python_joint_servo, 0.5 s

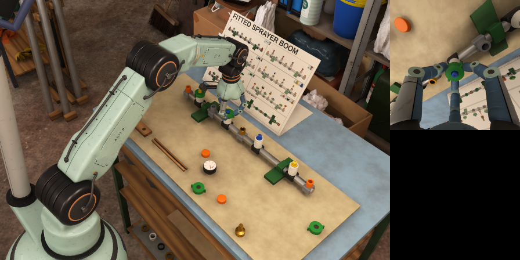R joints -7 40 70 -1 63 -14, 598 72 93, 0 0 -100, 93 37 0, 32, tips 0 -25 146, 21 12 146, -20 12 146. Torso joints 280. Base. Camera -195 -682 1104, 46 54 -71, 76 -65 0
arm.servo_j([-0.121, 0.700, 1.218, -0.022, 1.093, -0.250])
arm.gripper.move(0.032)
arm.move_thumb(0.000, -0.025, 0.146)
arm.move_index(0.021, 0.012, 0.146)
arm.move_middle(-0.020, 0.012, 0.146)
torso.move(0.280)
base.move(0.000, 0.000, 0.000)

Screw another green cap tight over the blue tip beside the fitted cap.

arm.servo_j([-0.119, 0.701, 1.221, -0.019, 1.088, 0.826])
arm.gripper.move(0.018)
arm.move_thumb(0.000, -0.013, 0.141)
arm.move_index(0.006, 0.004, 0.139)
arm.move_middle(-0.006, 0.004, 0.139)
